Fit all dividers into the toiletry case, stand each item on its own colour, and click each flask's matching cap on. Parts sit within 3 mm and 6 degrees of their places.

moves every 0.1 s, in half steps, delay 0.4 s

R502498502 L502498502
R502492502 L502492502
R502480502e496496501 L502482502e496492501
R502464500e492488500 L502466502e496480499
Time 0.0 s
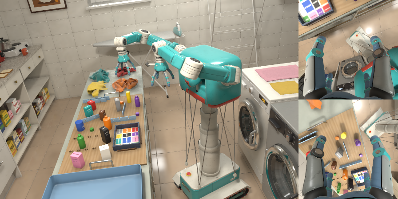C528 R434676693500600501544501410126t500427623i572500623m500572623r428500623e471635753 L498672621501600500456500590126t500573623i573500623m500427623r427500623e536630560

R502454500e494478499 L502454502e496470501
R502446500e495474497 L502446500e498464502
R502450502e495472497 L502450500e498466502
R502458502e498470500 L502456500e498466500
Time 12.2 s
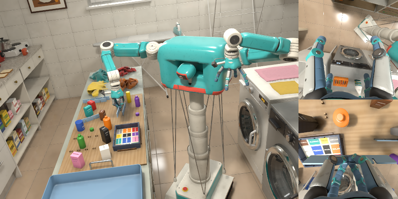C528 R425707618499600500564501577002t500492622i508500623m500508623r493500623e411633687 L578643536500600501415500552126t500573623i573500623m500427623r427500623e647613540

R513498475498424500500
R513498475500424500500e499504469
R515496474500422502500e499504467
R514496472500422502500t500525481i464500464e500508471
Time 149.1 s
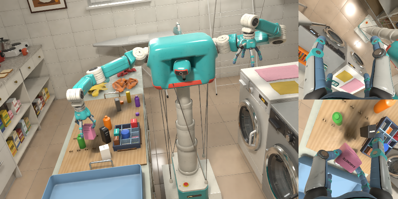C528 R388694551502599515598501480048t500470623i581500620m500532623r424500622e400648614 L617643594499600501400499496126t500573623i573500623m500427623r427500623e670623630

R532498515498472498500
R551498528495454497500
R565496535493442497500
R574494539494434499500
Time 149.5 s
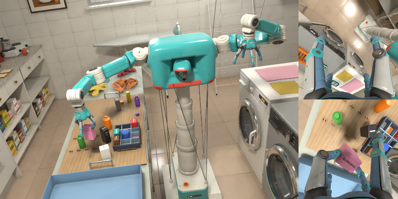C528 R389694551501599515599501484048t500470623i581500620m500532623r424500622e399648615 L617643594499600501400499496126t500573623i573500623m500427623r427500623e670623630

R579496540496432499500
R581496539498430498500
R581496539498430500500
R581498539498430502500
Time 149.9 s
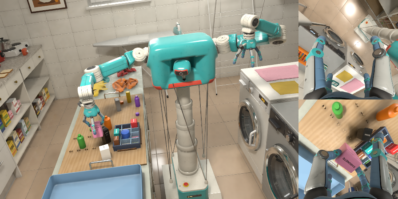C528 R403694558497599510597501525048t500470623i581500620m500532623r424500622e394648624 L617643594499600501400500496126t500573623i573500623m500427623r427500623e670623630

R581498539498430502500
R581498539501430504500
R578500538501432504500
R574506537501436504500
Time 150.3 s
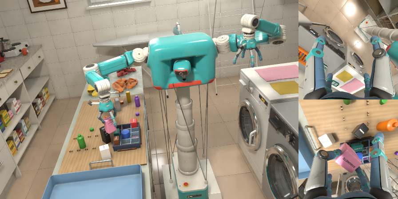C528 R420694566491599506571502571048t500470623i581500620m500532623r424500622e392647627 L617643594499600501400500496126t500573623i573500623m500427623r427500623e670623630

R567514534503440505500
R556524529503450505500
R544530521503464503500e512516481
R525534513502478502500e508506488
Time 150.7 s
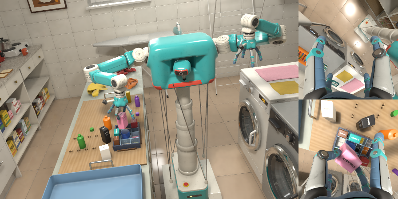C528 R437695574486599500525504597048t500470623i581500620m500532623r424500622e394648625 L617643594499600501400500496126t500573623i573500623m500427623r427500623e670623630

R510530506500490500500e503506497
R503518503e500508502
Re502504500
hold
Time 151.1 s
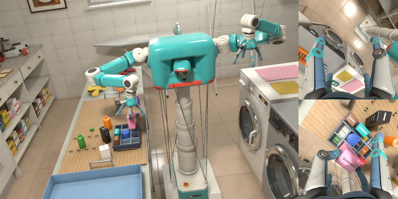C528 R447702578483599498496501600048t500470623i581500620m500532623r424500622e396652621 L617644594499600501400500495126t500573623i573500623m500427623r427500623e670623630

hold
hold
hold
R498496502
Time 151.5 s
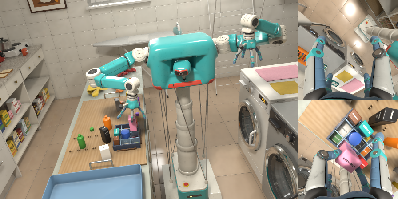C528 R447705579483599497495502600048t500470623i581500620m500532623r424500622e396653621 L617644594499600501400500496126t500573623i573500623m500427623r427500623e670623630

hold
R498496502
hold
hold
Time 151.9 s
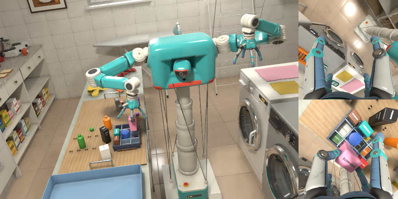C528 R447705579483599497495502600048t500470623i581500620m500532623r424500622e396653621 L617643594499600501400500495126t500573623i573500623m500427623r427500623e670623630

hold
R502518498
R501536496502500500500
R502542498
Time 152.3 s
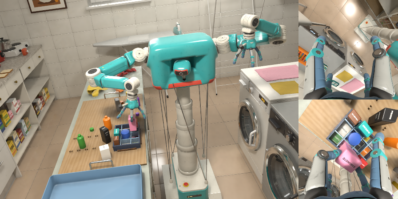C528 R447705579483599497495502600048t500470623i581500620m500532623r424500622e396652621 L617643594499600501400500495126t500573623i573500623m500427623r427500623e670623630

R500534500
R500520502
hold
hold
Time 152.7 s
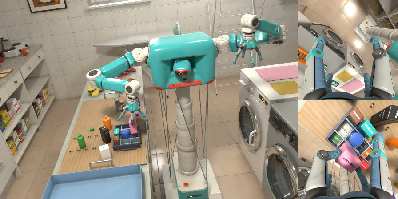C528 R447711578483599499495501600048t500470623i581500620m500532623r424500622e397656621 L617643594499600501400500496126t500573623i573500623m500427623r427500623e670623630

hold
R500502500498498500500
R500508500
R500514500
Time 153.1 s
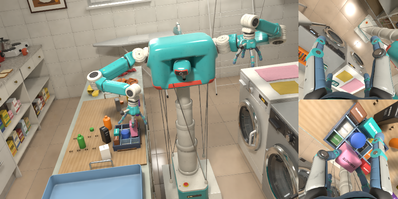C528 R447714578483599498495501600048t500470623i581500620m500532623r424500622e397658621 L617643594499600501400499496126t500573623i573500623m500427623r427500623e670623630

R498518500
R498524502
R500528502
R500524502
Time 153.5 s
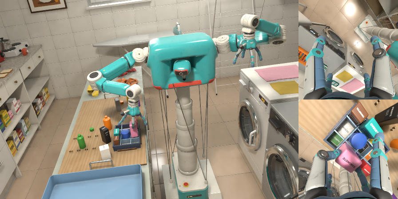C528 R447716578483599498494502600048t500470623i581500620m500532623r424500622e397659621 L617643594499600501400499496126t500573623i573500623m500427623r427500623e670623630

R500516502
R500506502
R500500502
hold
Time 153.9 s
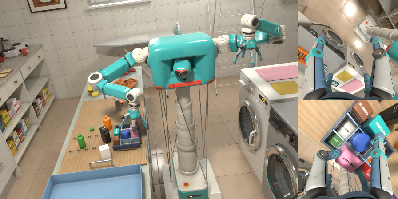C528 R447722578483599498494501600048t500470623i582500620m500532623r424500622e398662622 L617643594499600501400500496126t500573623i573500623m500427623r427500623e670623630

hold
Rt500511496i502500499m500483494
Rt500504499i501500500m500494499
Rt500499500m500501500
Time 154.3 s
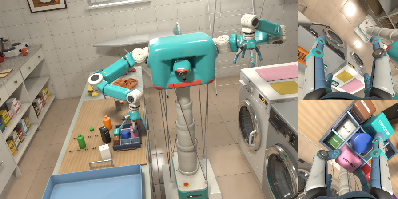C528 R447724578483599498494502600048t500470623i582500620m500532623r424500622e398662622 L617643594499600501400499496126t500573623i573500623m500427623r427500623e670623630

Rt500498500m500502500
Rt500497500i499500500m500503500
Rt500496500i499500501m500504500
Rt500495500i507500495m500505500r490500495
Ri511500493m500503500r486500492
Ri511500492r486500492
Ri509500493r489500492
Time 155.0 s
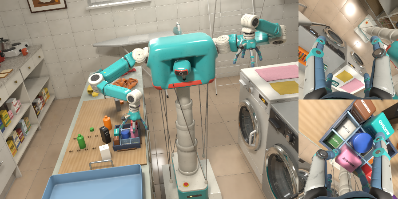C528 R447724578483599498494501600055t500466624i581500620m500535623r424500622e398662622 L617643594499600501400499496126t500573623i573500623m500427623r427500623e670623630

Rr493500494
Ri503500497r495500496
hold
hold
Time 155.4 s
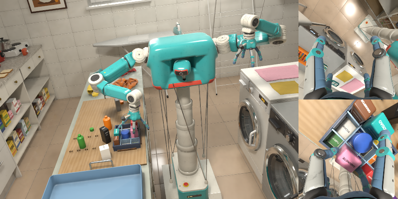C528 R447723578483599498494502600062t500462624i592500613m500538623r410500614e398662622 L617643594499600501400499496126t500573623i573500623m500427623r427500623e670623630

R500494500i501500499
R498472498
R493450495t500505500m500495500
R472446477502496498500t500504499m500495499
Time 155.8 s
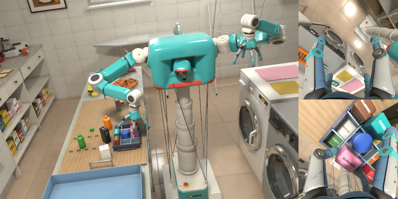C528 R447724578483599498494502600063t500462624i595500609m500538623r404500609e398662622 L617643594499600501400499496126t500573623i573500623m500427623r427500623e670623630

R449452456503490493500t500509498i497500503m500488497r502500501
R432470441502488491500t500503499i501500500m500497499r500500499
R424488435502486491500t500507499i498500502m500491498r501500501
R422498433502486491500t500498501i501500499m500503501r498500498
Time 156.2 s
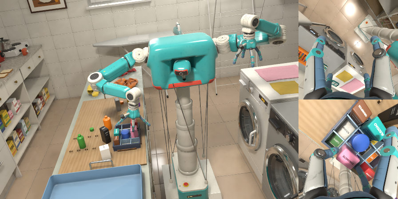C528 R446717577484599498494501600058t500464624i596500609m500536623r404500609e397657622 L617643594499600501400499496126t500573623i573500623m500427623r427500623e670623630

R421498432500486492500
R424498433500486492500
R424498435500486492500i502500498m500503501
R429504440501486494500r498500498
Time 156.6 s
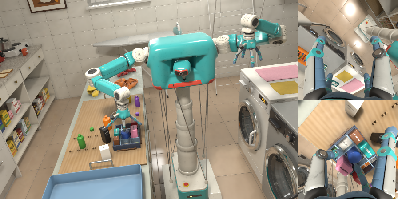C528 R431712564490600499485500599043t500471622i595500610m500528621r404500609e395653623 L617643594499600501400499496126t500573623i573500623m500427623r427500623e670623630

R437510446499488496500r498500498
R458518466499492496500r498500498
R478524484r498500498
R493516495r496500496
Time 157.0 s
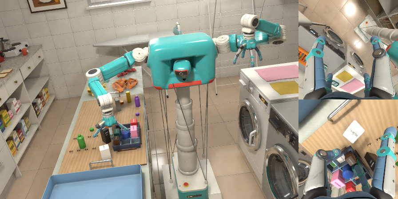C528 R414712549497600499475500597051t500468623i595500610m500532623r407500611e398654618 L617643594499600501400499496126t500573623i573500623m500427623r427500623e670623630

hold
hold
hold
R498500502
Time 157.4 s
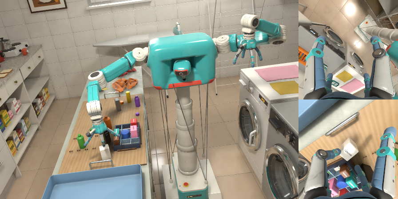C528 R406717542500600500470500595052t500468623i595500610m500533623r408500613e401656614 L617643594499600501400500495126t500573623i573500623m500427623r427500623e670623630

R498514502
R500528500502500500500t500504500m500496500
R500532500t500505500m500495500
R502528500t500505500m500495500
